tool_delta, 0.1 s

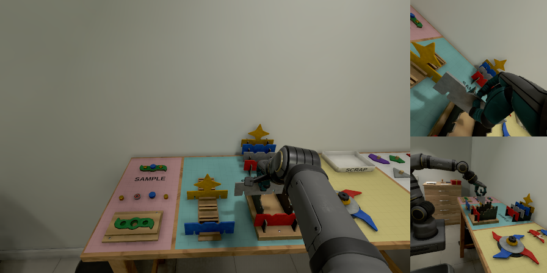R 161 388 392, -1 99 11, 6 -11 99, 0, tips 15 32 90, 16 44 92, 6 38 53. Base. Camera 529, 0 50 87, 100 0 0

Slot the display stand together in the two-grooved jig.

R449492510502499500500t502515490i503485490m500500501 B500500500
